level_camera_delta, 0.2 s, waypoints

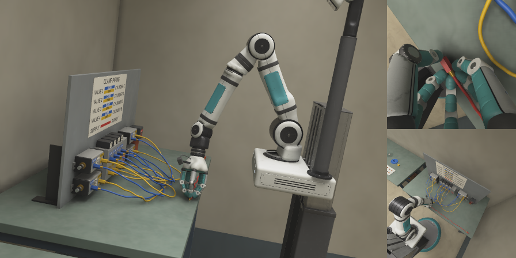R 71 545 1512, -3 95 -32, 11 32 94, 26, tips 0 -35 147, 14 -4 147, 9 10 147, -9 11 147, -14 -4 148. Base. Camera 565, 3 19 98, 99 -15 0

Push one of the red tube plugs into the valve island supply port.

R500497502479500503478t500511496i487504491m488486491r511486491l514504491 B500500500
